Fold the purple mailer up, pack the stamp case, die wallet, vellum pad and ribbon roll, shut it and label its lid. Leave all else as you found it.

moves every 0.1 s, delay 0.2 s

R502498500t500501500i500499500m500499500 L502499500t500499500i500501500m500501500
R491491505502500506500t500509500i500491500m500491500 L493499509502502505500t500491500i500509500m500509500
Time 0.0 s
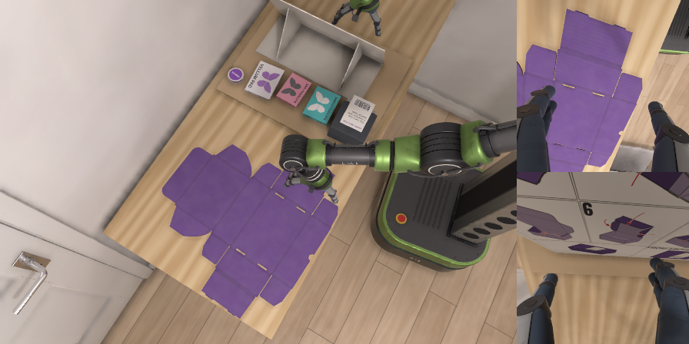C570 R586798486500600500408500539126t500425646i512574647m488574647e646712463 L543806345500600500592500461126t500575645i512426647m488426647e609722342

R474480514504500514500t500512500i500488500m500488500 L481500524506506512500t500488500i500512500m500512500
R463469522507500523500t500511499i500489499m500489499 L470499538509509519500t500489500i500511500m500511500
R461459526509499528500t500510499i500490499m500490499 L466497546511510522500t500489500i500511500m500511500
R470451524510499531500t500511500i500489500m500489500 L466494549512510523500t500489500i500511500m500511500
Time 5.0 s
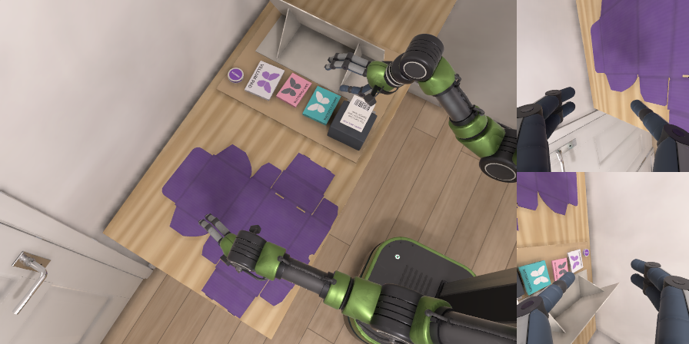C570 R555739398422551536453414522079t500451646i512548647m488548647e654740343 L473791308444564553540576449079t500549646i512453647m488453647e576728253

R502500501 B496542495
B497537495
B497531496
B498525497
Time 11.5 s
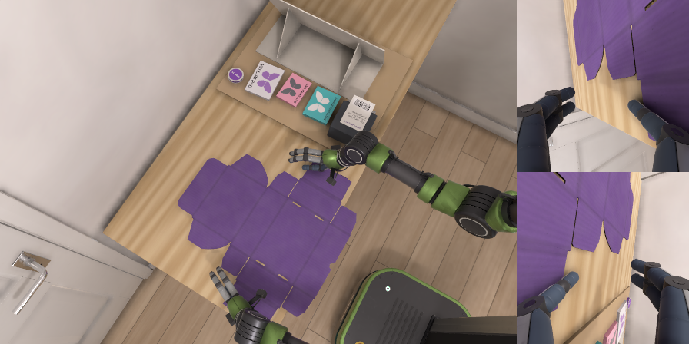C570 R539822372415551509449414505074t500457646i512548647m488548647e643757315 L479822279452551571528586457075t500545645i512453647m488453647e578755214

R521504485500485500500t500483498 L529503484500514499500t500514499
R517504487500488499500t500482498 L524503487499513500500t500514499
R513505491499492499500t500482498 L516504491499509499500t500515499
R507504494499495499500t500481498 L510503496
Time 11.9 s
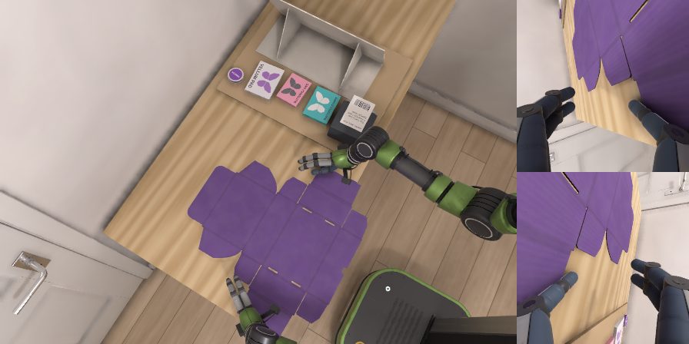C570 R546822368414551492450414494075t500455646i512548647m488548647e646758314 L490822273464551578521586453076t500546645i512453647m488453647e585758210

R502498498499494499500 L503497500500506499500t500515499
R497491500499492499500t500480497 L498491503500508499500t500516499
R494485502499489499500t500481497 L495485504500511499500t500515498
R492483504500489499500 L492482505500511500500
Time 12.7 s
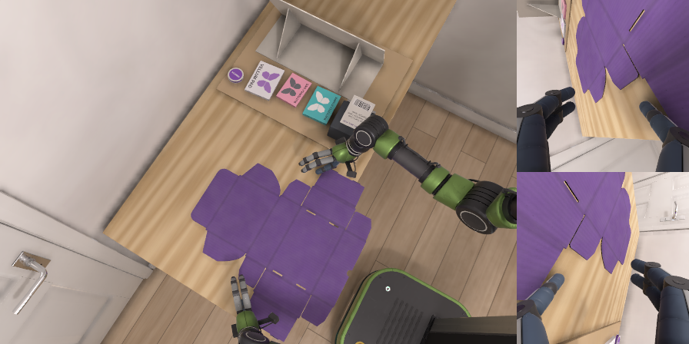C570 R545817367418552475451414485095t500436643i512548647m488548647e643756318 L491816274481551584511586450092t500562644i512453647m488453647e581757210

hold
Lt500497500
R499500501t500502500 B499499500
R496500501 Lt500499500 B497498500
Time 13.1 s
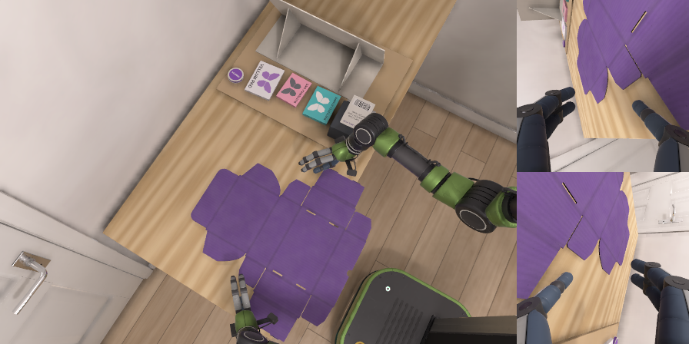C570 R545816367418551474451414484081t500449645i512548647m488548647e643756319 L491815274482551584511586450081t500551645i512453647m488453647e580756210

R494499501 B494497501
R493499501 B492496501
R494498501 B493496501
R496498501 B496498500
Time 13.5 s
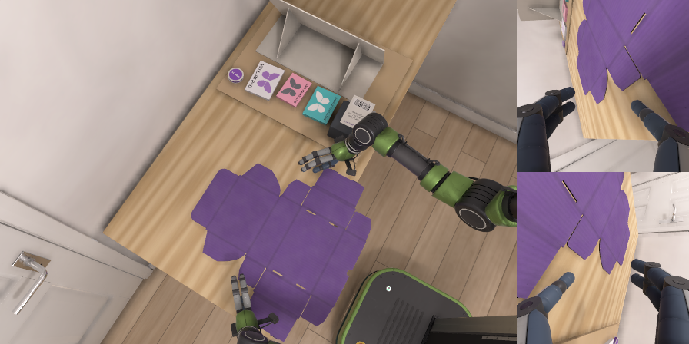C570 R545816367418552474451414485080t500451645i512548647m488548647e644756319 L492816274482551584511586450079t500549645i512453647m488453647e582756210

R497500500
hold
hold
hold
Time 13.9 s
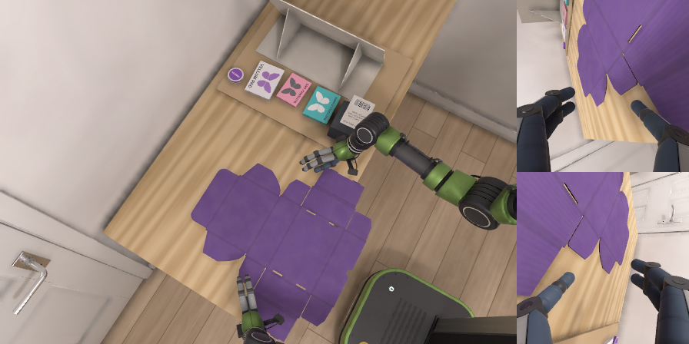C570 R546816367418551474451414484080t500451645i512548647m488548647e644755320 L495815273482551584511586450079t500549645i512453647m488453647e584756210

hold
hold
hold
hold
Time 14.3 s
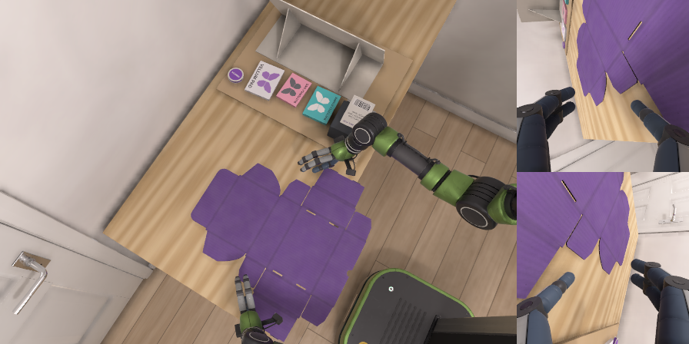C570 R545816367418552474451414484080t500451645i512548647m488548647e644755320 L494816273482551584511586450079t500549645i512453647m488453647e584756210

hold
R495498499500489501500 L523500504498503500500
R490497498499478502500 L545499508496505500500
R486497499498470503500 L563500511495507500500
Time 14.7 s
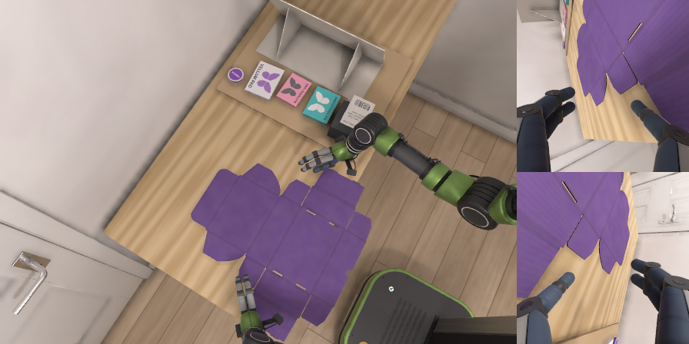C570 R545816367418551474451414484080t500451645i512548647m488548647e644755320 L494816273482551584511586450079t500549645i512453647m488453647e584756210

R487501499497469504500 L567499513494507500500
R491510499496477506500 L568500513494508499500
R497518499495487507500 L567500513494508499500
R501516499496495505500 L567500512495508499500
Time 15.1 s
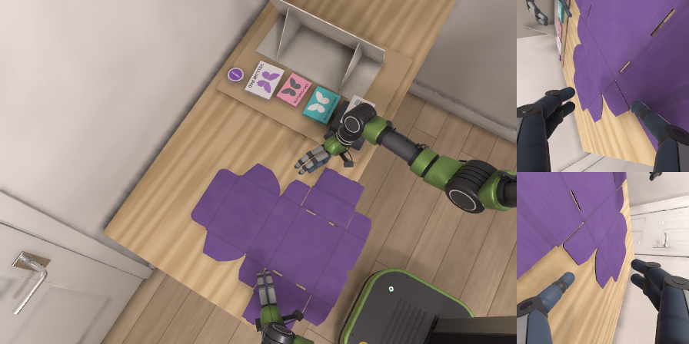C570 R541816366428548450460412473080t500451645i512548647m488548647e633747331 L512816277487556582507583444079t500549645i512453647m488453647e597760208

R503509498498499503500 L568499512495508499500
L568499511495508499500
L565501511495508499500
R501500498 L553509509496507500500
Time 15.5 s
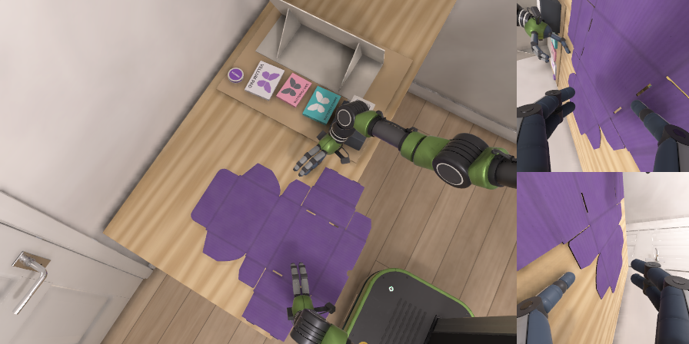C570 R540820366431541440469409473078t500452645i512548647m488548647e625737342 L535816282495562578503578438079t500549645i512453647m488453647e610762203

Rt500497501 L538517507497505500500
L521520504
Rt500496500 L510518501
Rt500495500 L503516500
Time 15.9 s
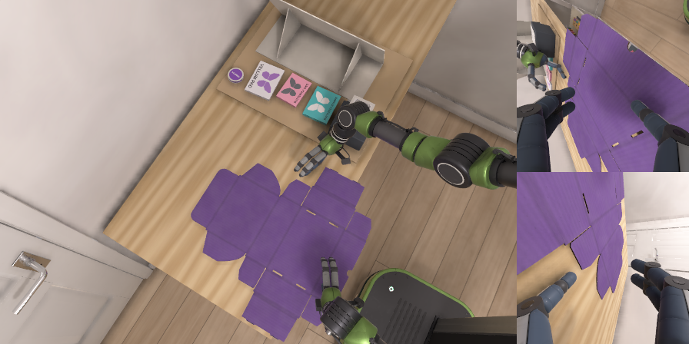C570 R540821366431541440470409473077t500453646i512548647m488548647e625737342 L554818285501566575498575434079t500549645i512453647m488453647e618762197

L501515499
Rt500494500 L501515499
Rt500494499 L500513499
Rt500493499 L500509499t500502500
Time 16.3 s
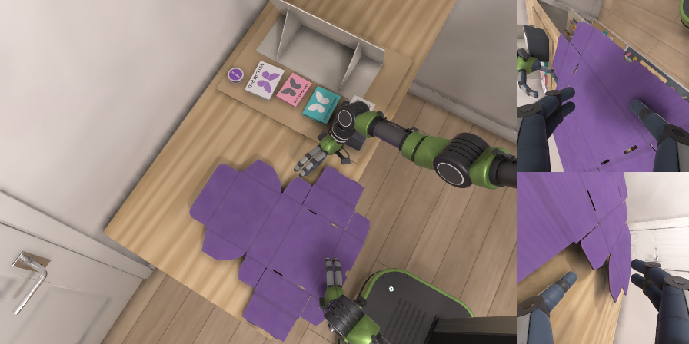C570 R540821366431541440469409473077t500453646i512548647m488548647e625737342 L556824286502567574497574433078t500548645i512453647m488453647e618762197

hold
Rt500493499
Rt500492499 Lt500502500
Lt500503500
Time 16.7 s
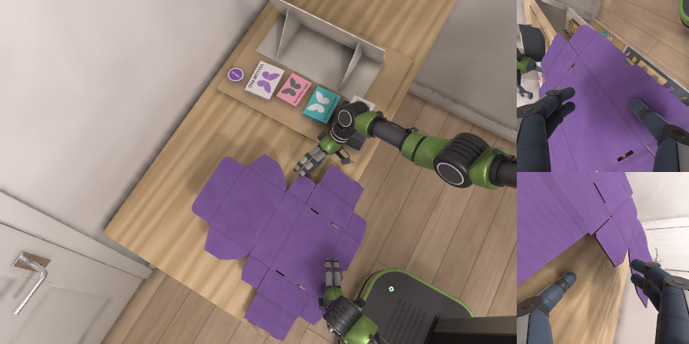C570 R540821366431541440469409473078t500453646i512548647m488548647e625737342 L556828285502567574498574433078t500548645i512453647m488453647e617762197

hold
R499500495
R495500489t500492500
R491501482t500492500
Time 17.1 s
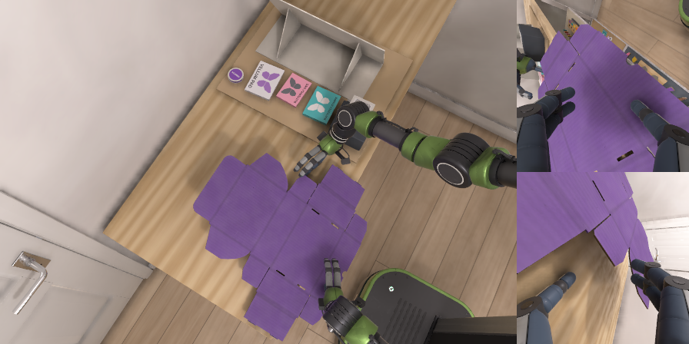C570 R540821366431541440469409473078t500452645i512548647m488548647e625737342 L556828285502567574498574433079t500549645i512453647m488453647e617762197

R489501478
R489502475
R489502475
R491502479 L500495500
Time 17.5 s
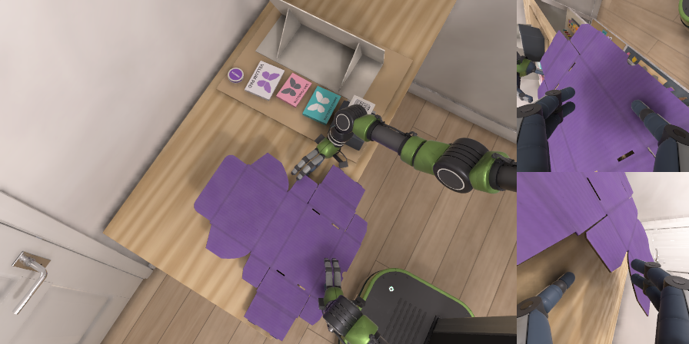C570 R538820362431541440469409473079t500451645i512548647m488548647e625739338 L556828286502567574498574433080t500550645i512453647m488453647e617762197

R495502486 L500486500
L497477504499502500500t500500501
L492472511498505500500
L482474524496509501500
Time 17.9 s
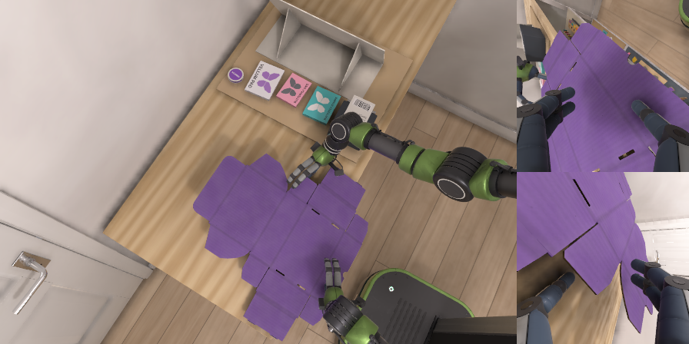C570 R534820356431541440469409472080t500451646i512548647m488548647e625741334 L556826286502567574498574433081t500550645i512453647m488453647e617762197

L470480539493515502500
L462486549491519502500t500499499
L458490555489521502500
L463497549490519502500
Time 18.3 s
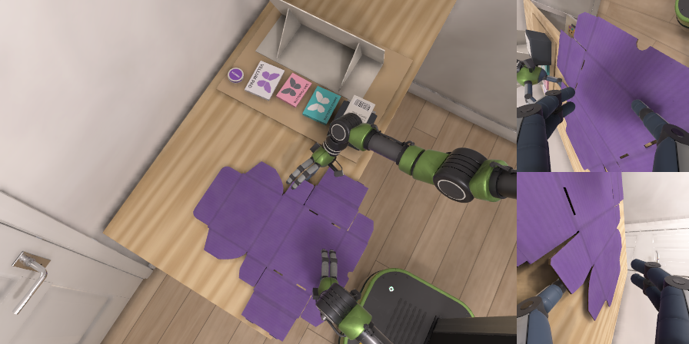C570 R534820356431541440469409472080t500451646i512548647m488548647e625741334 L551818292508570571491571431080t500550646i512453647m488453647e610762205

L472509537493514502500
L484519521496508501500
R501501496t500492499 L492524509498504501500
L497523502
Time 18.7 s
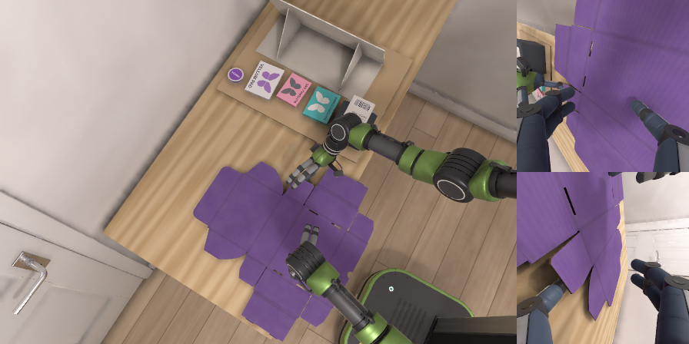C570 R534820356431541440469409473079t500452646i512548647m488548647e626742334 L539818309522578559473563427079t500549645i512453647m488453647e590755226

L500522500
L501520499
L502518501t500508501
Lt500513502
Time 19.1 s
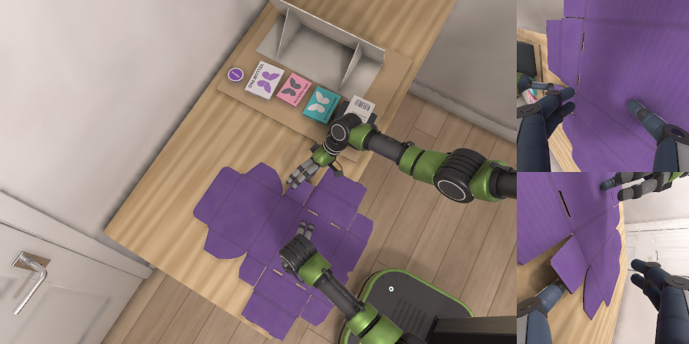C570 R534820355431541440469409472081t500450645i512548647m488548647e625742334 L536824311523579556470561426072t500542644i512453647m488453647e586752230

Rt500495500 Lt500518503
Lt500521502
Rt500496500 Lt500524502
Lt500527501
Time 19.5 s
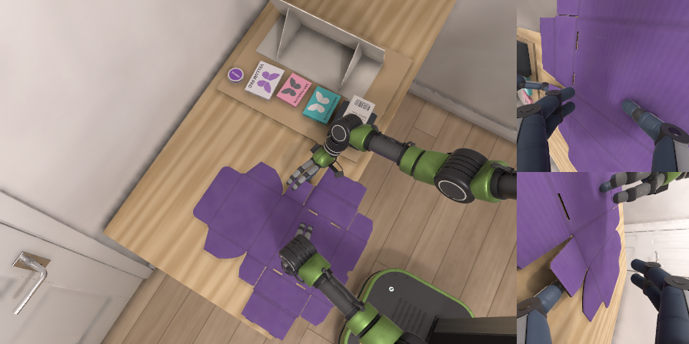C570 R534820355431541440470409472081t500449645i512548647m488548647e625741334 L536825310522581555470559425066t500536644i512453647m488453647e586752231

R499501498500499499500t500496500 Lt500529501
R495491492502497496500 Lt500530500
R490480485506494492500t500497500 Lt500531499
R484475477510492489500 Lt500531498
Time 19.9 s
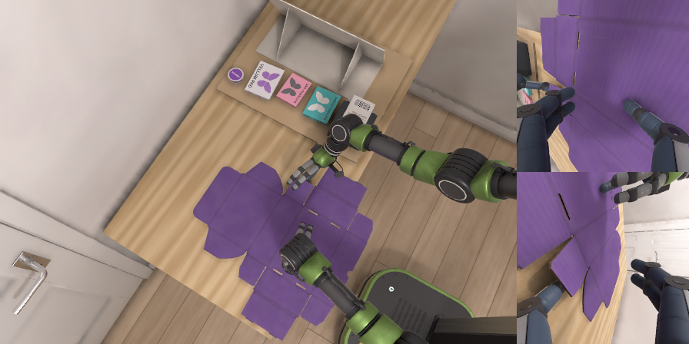C570 R534820355431541440470409472081t500449645i512548647m488548647e625741334 L536824310522581554470559425069t500538645i512453647m488453647e586752232

R479477471512491487500t500502501 Lt500532497
R477486466513491487500t500504501 L503517501t500533497
R476494464513491487500t500505501 Lt500533496
R476504464511492490500t500506500 Lt500534496
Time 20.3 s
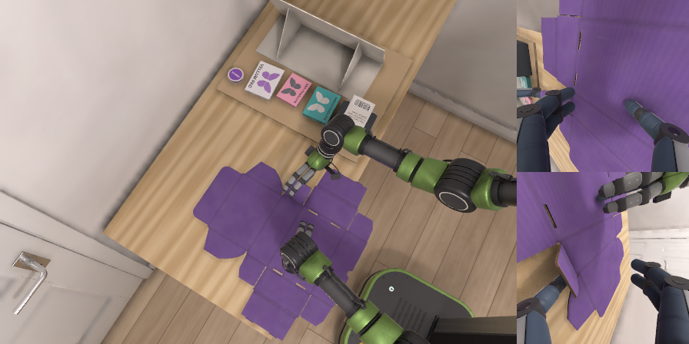C570 R531813348441554440463416461086t500445645i512548647m488548647e624744328 L536824311521581554470558425071t500541646i512453647m488453647e586752232

R477513466508494492500t500506500 Lt500535495
R480523470 Lt500536495
R484528475502499498500t500504500 Lt500536494
R490523484 Lt500537494
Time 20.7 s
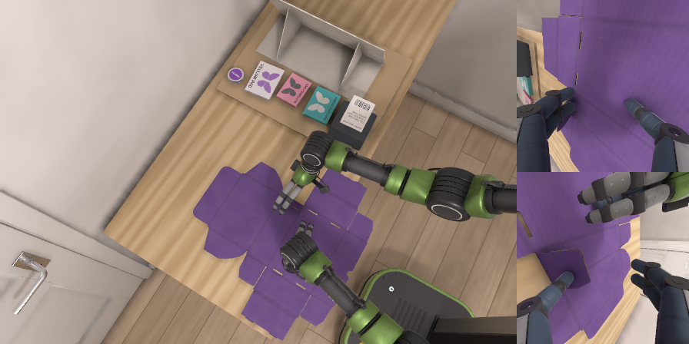C570 R524813336455569443457427446081t500449646i512548647m488548647e616740322 L536824311522581554470558425072t500542646i512453647m488453647e586752232

Lt500537493
Lt500538493
Rt500498500
Rt500496500 Lt500537493
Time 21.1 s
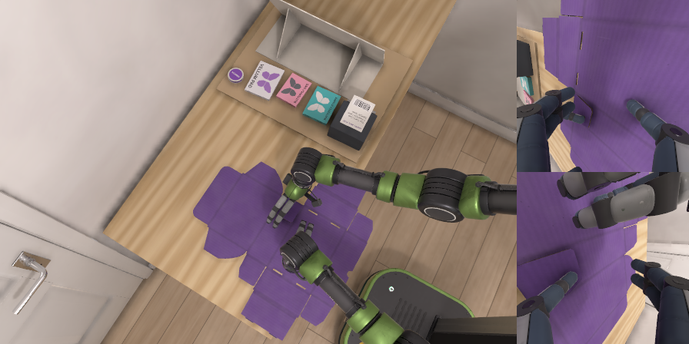C570 R520820330456571445456429444076t500455645i512548647m488548647e610736320 L536824311522581555470559425074t500543645i512453647m488453647e586752232

hold
Rt500495500
Rt500494500
R499497501t500508500i500492500m500492500
R501484504t500512501i500489500m500489500
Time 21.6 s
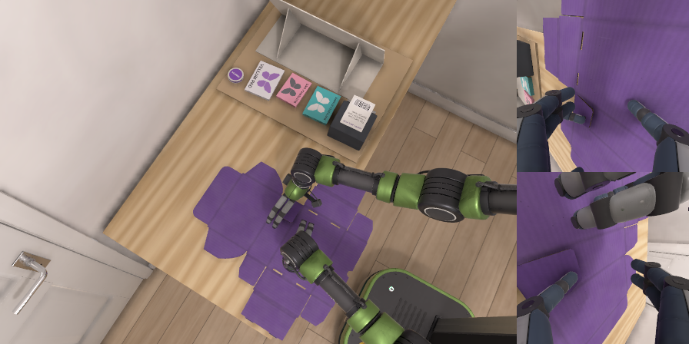C570 R520820329456571445456430444076t500455645i512548647m488548647e610736320 L536823312521581555470559425075t500544645i512453647m488453647e586752232

R502470507t500512500i500489500m500489500 L501516498
R503462509t500512500i500488500m500488500 L502511498
R504460509t500512500i500488500m500488500 L502504498
R504460508t500505500i500488500m500488500 L501496497t500536493
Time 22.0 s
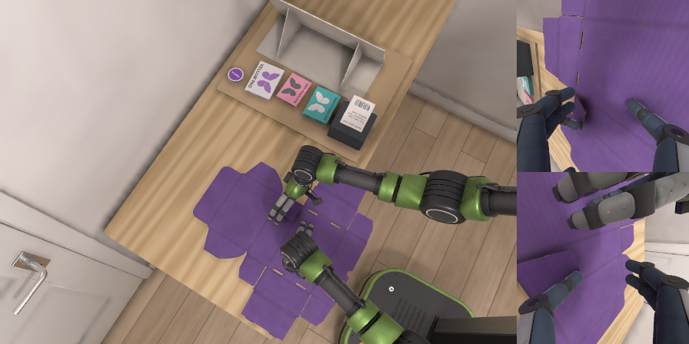C570 R521815330456571445456429444057t500464646i512538647m488538647e613739320 L536823312522581555470559425074t500544645i512453647m488453647e586752232

R514467500499502500500t500505500i500494500m500494500 L500490495
R532482486499505501500t500502499i500499499m500499499 L500487493
R549496474499509501500t500509497i500495498m500495498 L499486488t500518495
R559504467499511501500t500501500i500499500m500499500 L494485481t500506498
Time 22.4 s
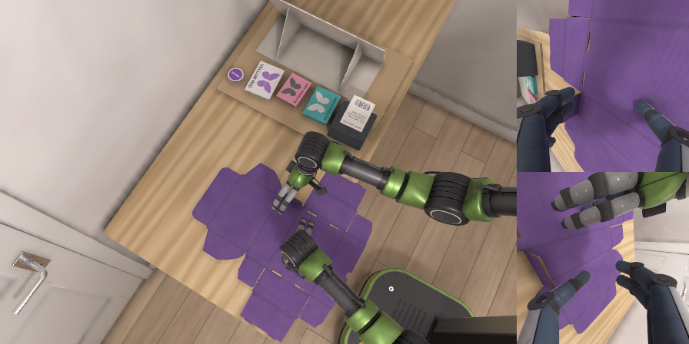C570 R522802333456571445456429445035t500474646i512526647m488526647e618743319 L536821312522580556470560426092t500561644i512453647m488453647e586752231

R562509466499512501500t500506499i500494499m500494499 L484482471503499499500t500484505
R560516467498511502500t500512496i500489497m500489497 L471479461504498499500t500474506
R556524469498511502500t500497501i500500501m500500501 L457483457508496497500t500476505
R553530470498510501500 L444491458513494496500
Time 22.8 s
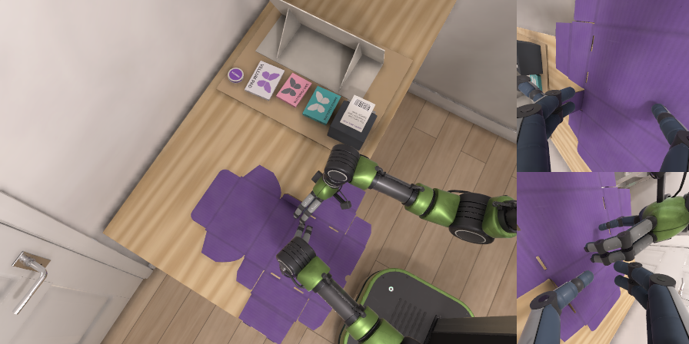C570 R540802324449570450451428451027t500479645i512523646m488523646e639756309 L534816307523579557470561427104t500574641i512453647m488453647e587754227

R552535471498510501500 L437501461516492495500
R551536472499510501500 L434505463518491495500t500497500
R545537476499509501500i500501500m500501500 L434507464519490495500
R534537482499506501500 L435508465519490495500
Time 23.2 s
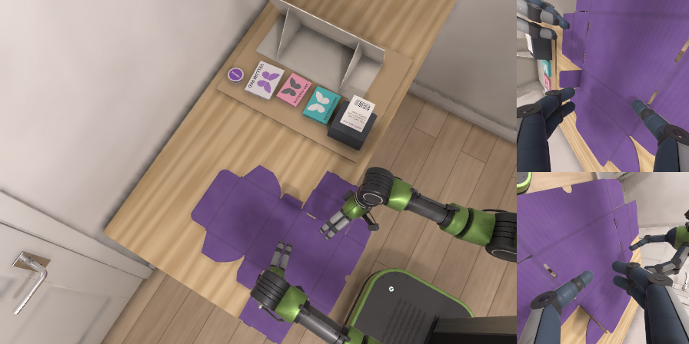C570 R558811314442568456446427459028t500477645i512522647m488522647e661761299 L517812293523570568478572434081t500551646i512453647m488453647e581753221

R521533489499504501500 L447513471518492495500
R510526495 L465522480516495496500
R504519498 L483525488512497497500
R501515500 L495518494507498499500
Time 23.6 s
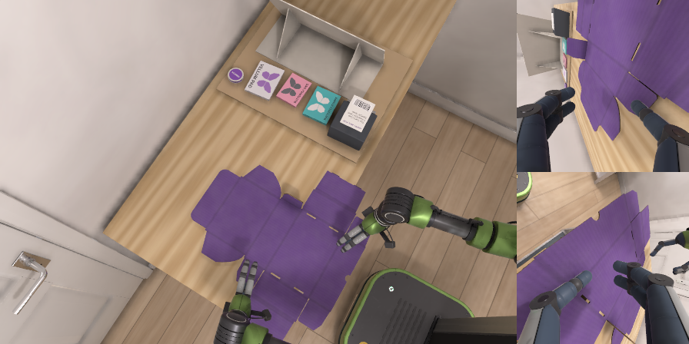C570 R570823308437567460444426464030t500476646i512523647m488523647e676761294 L495814282519551584489586450079t500549646i512453647m488453647e565746217

R501514500
R501514500
R502512500 Lt500501500
R501508500
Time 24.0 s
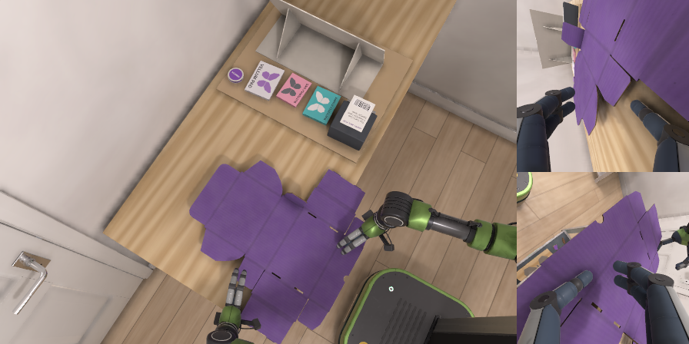C570 R571829307437567460443425465029t500477645i512523647m488523647e676761294 L490821279518540590492591460078t500548646i512453647m488453647e555739217

Rt500498501 Lt500502500
hold
Rt500497501
Lt500503500
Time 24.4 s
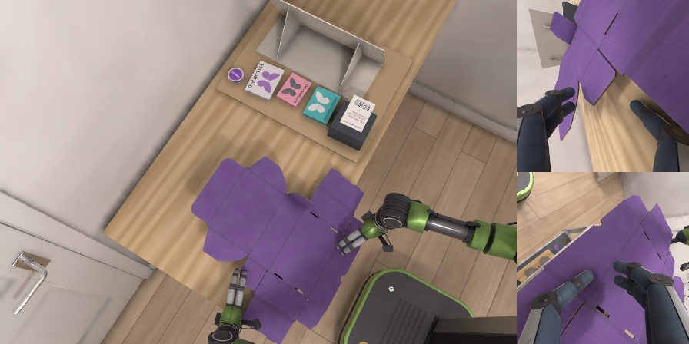C570 R571833307437567460443425465029t500477645i512523647m488523647e675762294 L490821279517541590492591460078t500548646i512453647m488453647e555739217

hold
Rt500498500 L505500505
Rt500498500 L509500512t500504500
L512500518
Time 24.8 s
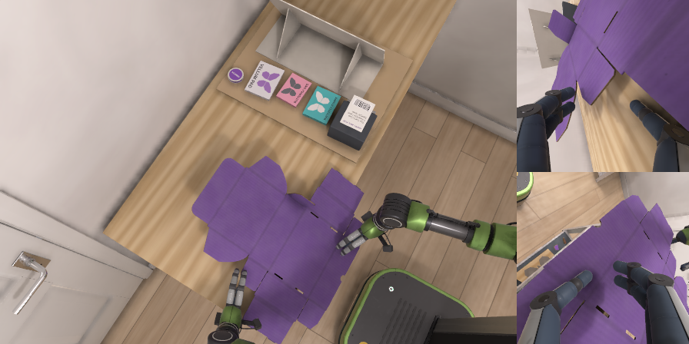C570 R571833307437567460443425465029t500476646i512523647m488523647e675762294 L490821279517541590492591460078t500548646i512453647m488453647e555739217

L514500521
L515500521
L515500521
R501492500 L511500515t500504499
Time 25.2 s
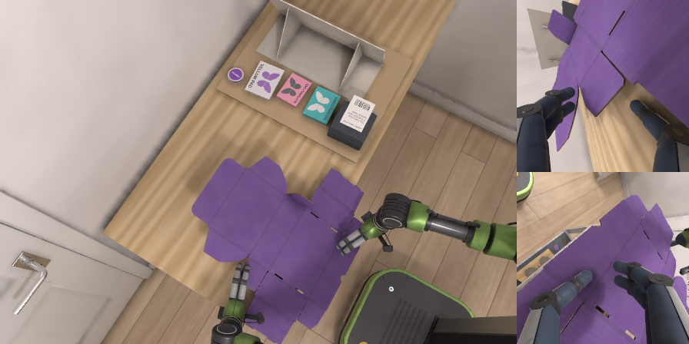C570 R571833307437567460443425465030t500476645i512523647m488523647e675762294 L493821284517541589492591460078t500548646i512453647m488453647e558741218

R500482500 L507500509
R491474500501497499500 L504500504t500505499
R479472500502494498500
R459476501504489496500
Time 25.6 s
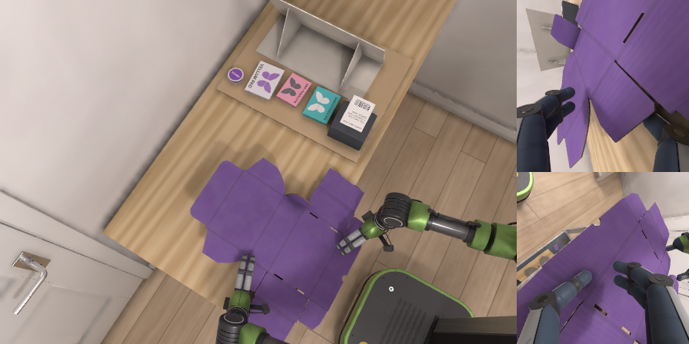C570 R571830307437567460443425465030t500475646i512523647m488523647e676761294 L496821289517541589492591459079t500548645i512453647m488453647e561743220

R443482501505484494500 Lt500504500
R432486502506481493500t500501500
R428489502507480492500
R439498502506483493500
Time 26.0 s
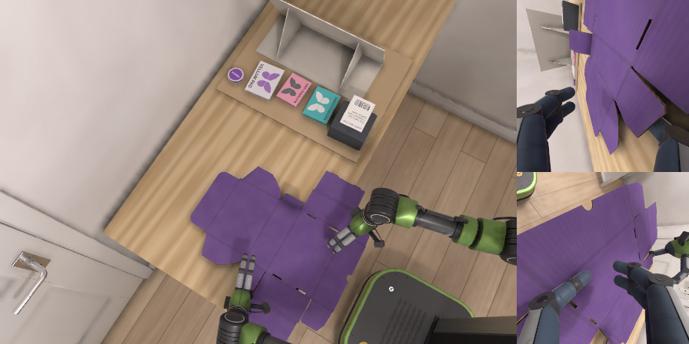C570 R560822308444571457445429456031t500474646i512523647m488523647e663761298 L496820289517541589492591460079t500549645i512453647m488453647e561743220

R454510501505487495500 Lt500504501
R474520500 Lt500505501
R488523500
R497523500501499500500
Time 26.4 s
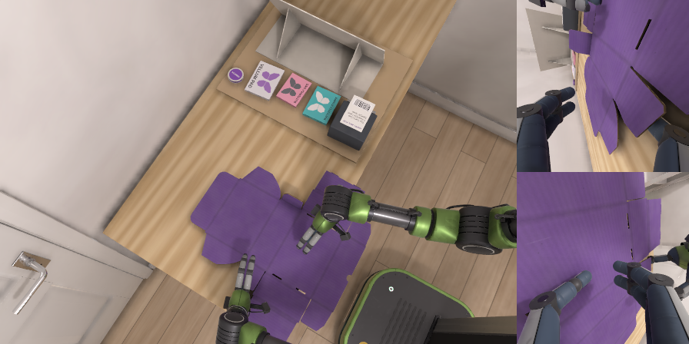C570 R539822308460578451450437440030t500475646i512523647m488523647e636755304 L496821289517541589492591459078t500548645i512453647m488453647e561743220

R501522500
R502519500
R501515498t500490504 Lt500504499
Rt500484506
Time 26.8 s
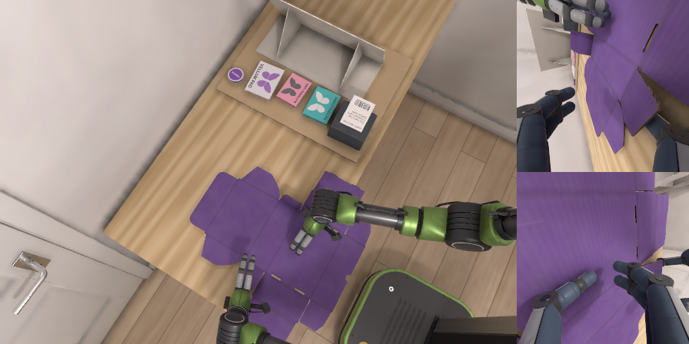C570 R535828308462579452452439438022t500484642i512523647m488523647e630752305 L496820290517541589492591459080t500550646i512453647m488453647e561743220

Rt500480507
Rt500477508
Rt500474508 Lt500503500
Rt500471508 L503497503499501499500
Rt500469508 L506486510494504500500
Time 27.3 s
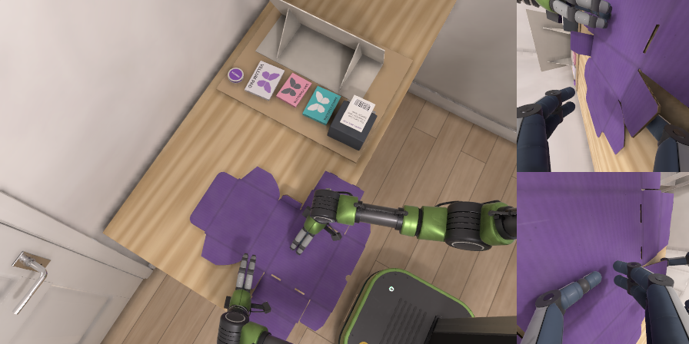C570 R536829309462579452451439437016t500489640i512523647m488523647e629752305 L496820290517541590491591460080t500550645i512453647m488453647e560742220

Rt500466508 L510477519489507502500
Rt500464507 L514474528485509504500t500499500
Rt500463507 L517479533483510505500t500496500
Rt500462506 L519487537482509505500t500495500
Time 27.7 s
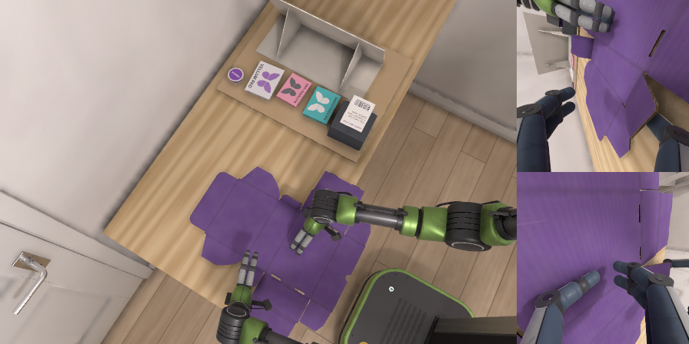C570 R536829309462580453451439437019t500487642i512523647m488523647e629752305 L498817292520546586489589455085t500555645i512453647m488453647e563744222

Rt500462506 L520496538483508505500t500494500
Rt500461505 L520507537487507504500t500494500
Rt500460505 L519516534491505503500t500495500
Rt500459504 L516525529
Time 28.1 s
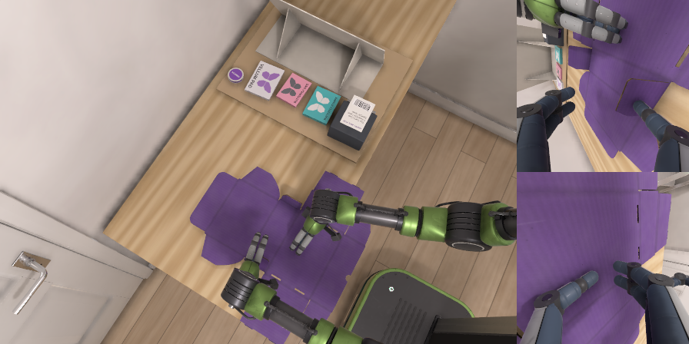C570 R535828308462579452451439437021t500485643i512523647m488523647e629752305 L505812303525564572478577439082t500552645i512453647m488453647e566743230

Rt500459504 L512527522
L507520513
hold
Lt500502501
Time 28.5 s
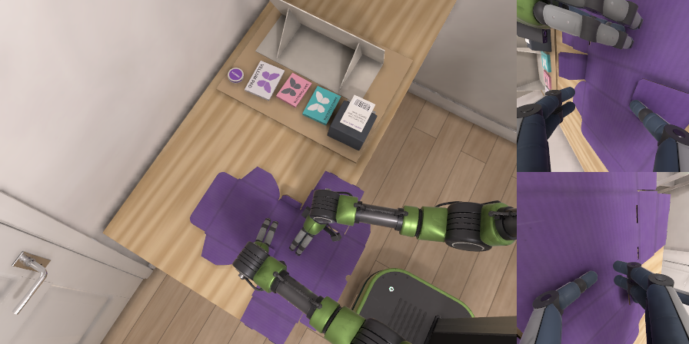C570 R535828308462579452452439437022t500484643i512523647m488523647e629752305 L511819313526571566474571435078t500547645i512453647m488453647e565738239

Lt500504501
hold
Lt500506501
hold
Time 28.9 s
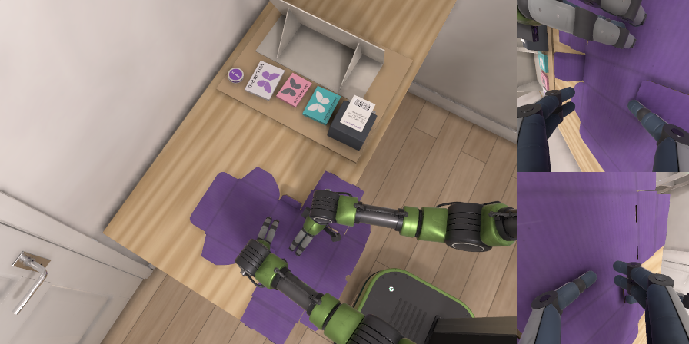C570 R535828308462579452452439437023t500482643i512523647m488523647e629752305 L511820314526571565473570434075t500545645i512453647m488453647e564737240

L501504502501500499500t500507501
L500488497t500508501
L500466491
L507452480502498499500t500506500
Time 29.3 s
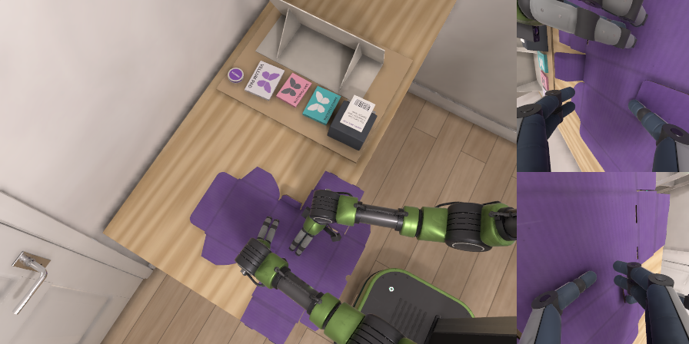C570 R535828308462579452452439437023t500482643i512523647m488523647e629752305 L511819314526572565473570434076t500546646i512453647m488453647e564737240

L520452469504494499500
L538466460506490498500t500498499
L552481456507486498500t500496499
L560492454508484497500
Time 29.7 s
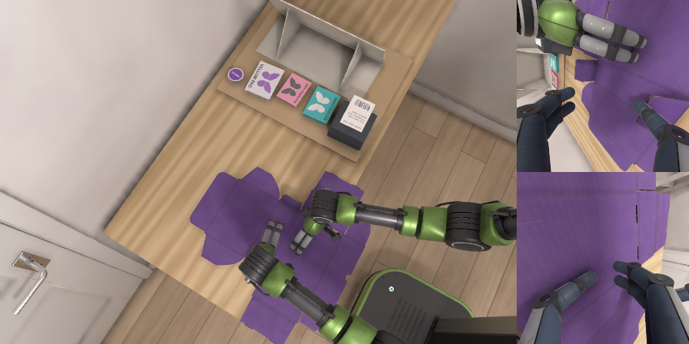C570 R535828308462579452452439437023t500483642i512523647m488523647e629752305 L515805308523570568476572434084t500554646i512453647m488453647e572746232

L563497454509484497500
L563500454510485497500
L563503454510487497500
L562508454510493497500
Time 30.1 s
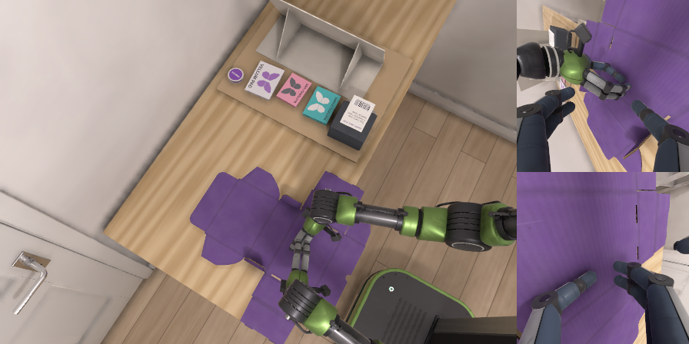C570 R535828308462579452452439437023t500483642i512523647m488523647e629752305 L535802293511563577489578438080t500549645i512453647m488453647e596759213

L560514454511500498500
L546514464509503499500
L526510480506503499500
hold
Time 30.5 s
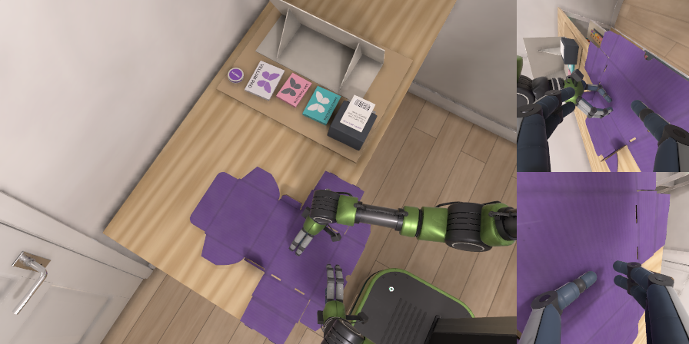C570 R535828308462579452452439437023t500483642i512523647m488523647e629752305 L556805277507553585495585447080t500549645i512453647m488453647e622761195

L501502500
hold
hold
L498501501
